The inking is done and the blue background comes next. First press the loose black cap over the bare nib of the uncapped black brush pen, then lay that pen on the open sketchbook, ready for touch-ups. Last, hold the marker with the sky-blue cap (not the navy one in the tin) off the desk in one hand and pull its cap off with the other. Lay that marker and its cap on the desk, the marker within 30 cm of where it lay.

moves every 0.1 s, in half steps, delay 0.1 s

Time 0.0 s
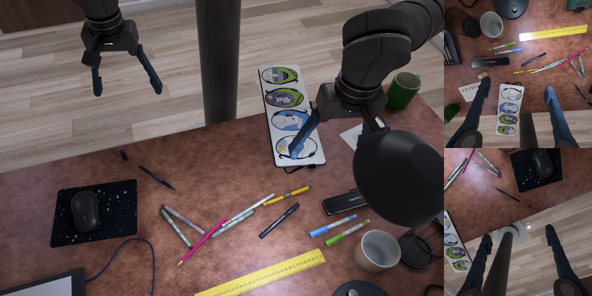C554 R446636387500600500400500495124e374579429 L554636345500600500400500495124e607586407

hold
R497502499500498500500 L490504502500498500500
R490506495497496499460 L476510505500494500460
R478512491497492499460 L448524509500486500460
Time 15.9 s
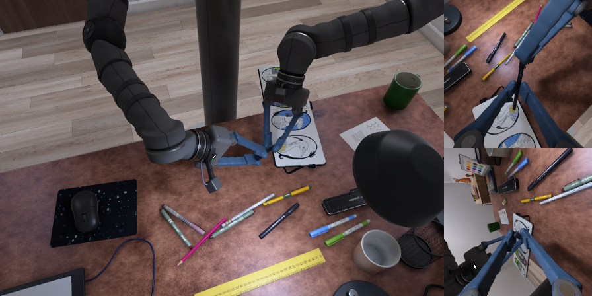C554 R525666362579556524448583479011e429621417 L533675374482586453416512553008e622592420

hold
R503500503 L496494495497502499500
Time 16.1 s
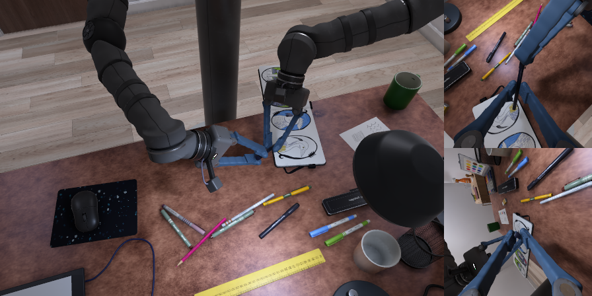C554 R525666363580556524448583479011e429622418 L533675374483587453416512553008e622592420

R499496496
R495492491
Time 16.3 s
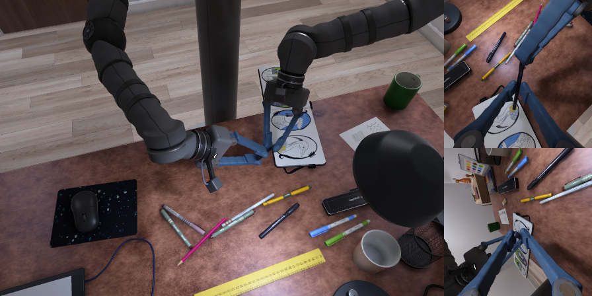C554 R525666363580555524448583479011e429622418 L533675374483586453416512553008e622592420

R494492489
R495494491
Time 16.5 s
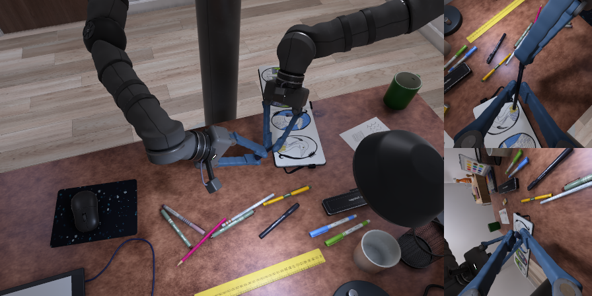C554 R525666362580555525449583480011e430622417 L532674374483586452416512553008e622592420

R497496492
hold
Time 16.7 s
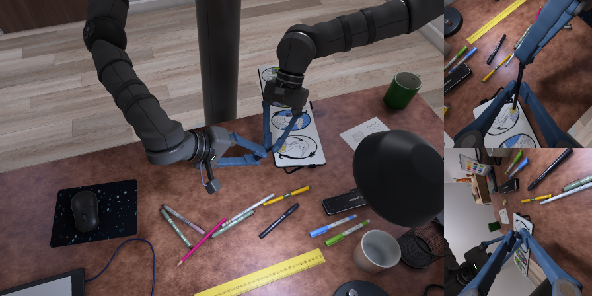C554 R525665362580555525449583479011e430621417 L532674373482586452416512553008e621591420

hold
hold
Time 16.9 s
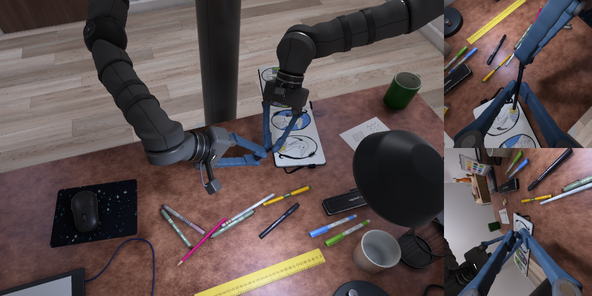C554 R525665362579555525449583479011e430621417 L532674373483586452416513553008e621591420

R497498497500502500519
hold
hold
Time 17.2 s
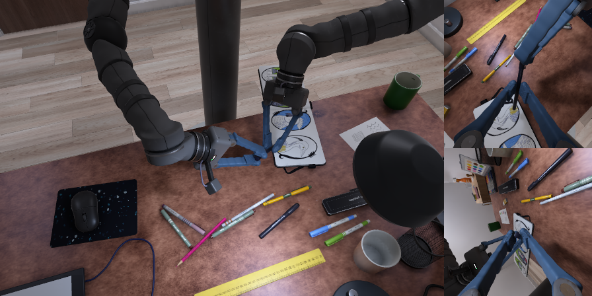C554 R525665362579555525449583479011e430621417 L532674373483586452416513553008e621591420

hold
R499498496500500500500
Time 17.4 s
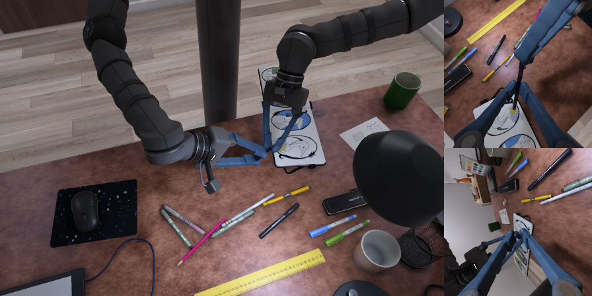C554 R524665362580555525449583480016e430621417 L532674373482586452416512553008e621592420

R499500498
R499498498
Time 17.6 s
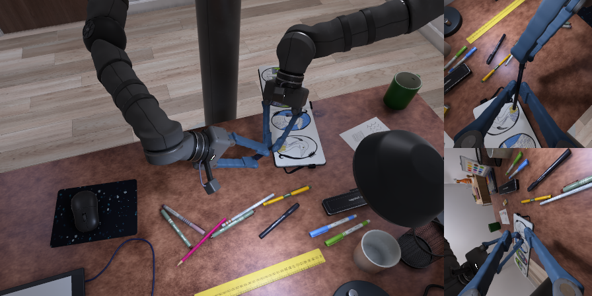C554 R524665361580555524448583480030e430621417 L532674374482586452416513553007e621592420

R488492492
R477482483
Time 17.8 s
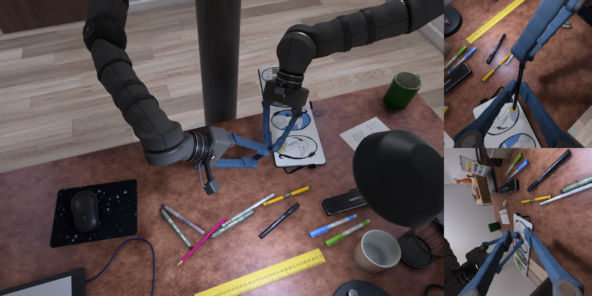C554 R524665361580555525448583480030e430621417 L532674374482586452416513553007e621592420

R462470473500502500500 L503502503503498501500
R455464470501504502500 L507504508506496500500
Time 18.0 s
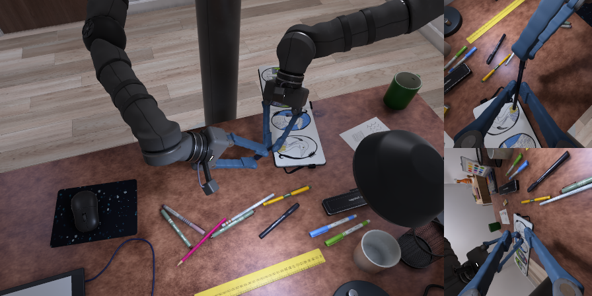C554 R523664360580555525448583480030e430620417 L532674374482586452416513553007e621592420

R462472478501512504500 L522508524516492496500
R474486488502516506500 L536514540526488495500
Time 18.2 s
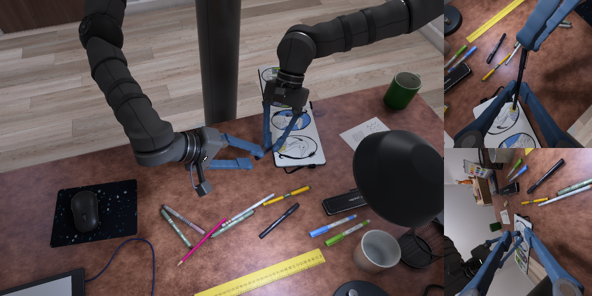C554 R520662359580555524448583480030e428618416 L532674374483586453416512553007e622591420

R489496500503522508500 L549518557533484492500
R495502504503524508500 L557522566540482492500e515476512
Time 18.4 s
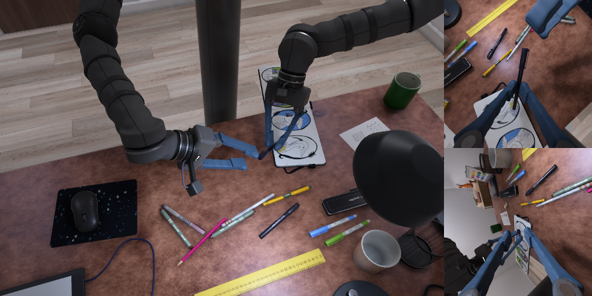C554 R517659356580556521446583483030e425618416 L535675377485589457415510551007e622591421

R496504508505524509500 L561522571541480491500
R496504508505524507506 L561524573543478490500
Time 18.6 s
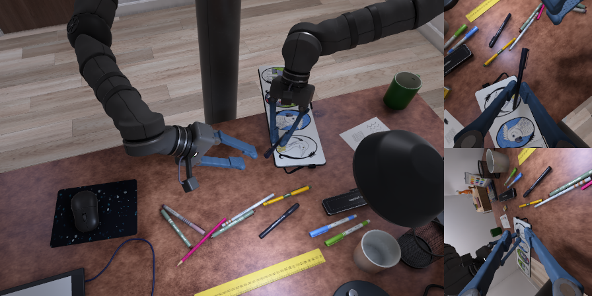C554 R516659357580558516443581487030e420619417 L539677382489593466412507548007e624589422

R498502507505524507500e457500510 L561524571543478488500
R496504506505524507500 L560526570543480488500
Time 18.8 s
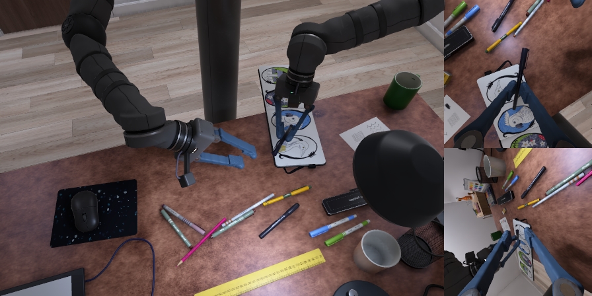C554 R516660357579560513441580491030e417620418 L543678386492596474411504544007e625587423

R496502506503524509500 L549530557535484491500
R496504506503524509500 L538536544528488494500
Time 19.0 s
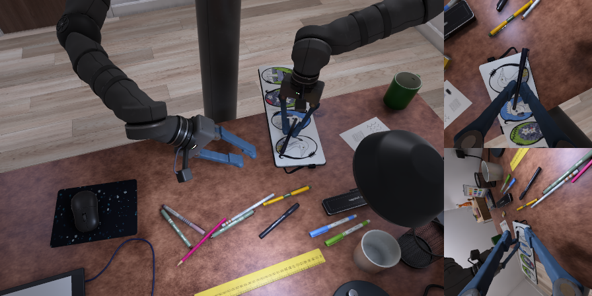C554 R516660358579561507439579497032e413620419 L549681393497599488407502538007e626587424

R496504506503524509500 L522542526518492496500
R496504506505522507500 L511544513
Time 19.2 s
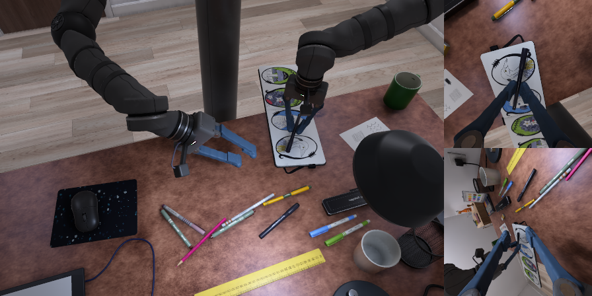C554 R515660358577564502436577502036e410619420 L553684397499600496406500534007e627587425

R498502505504516505500 L504538505
R500500504503512503500 L501530502
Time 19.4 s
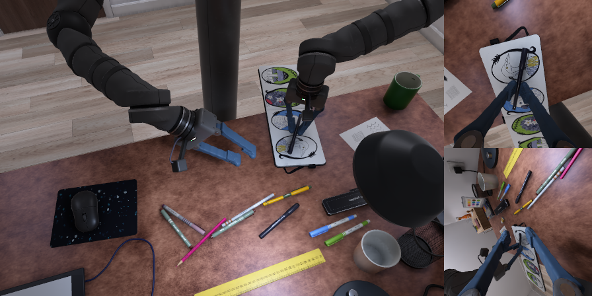C554 R515661359576566498435575508036e408619420 L554687399500600500406500533007e626588424

hold
L500508500498500501518
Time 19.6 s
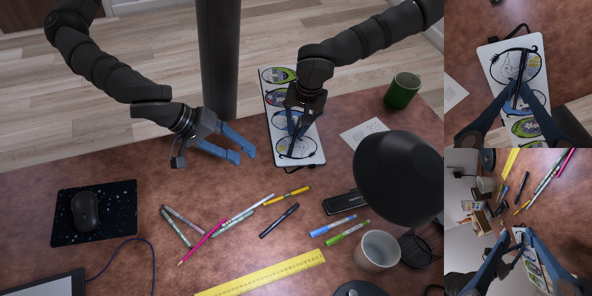C554 R515661359575566496434575510036e407618421 L554689399500600501405500533007e625589424

hold
hold
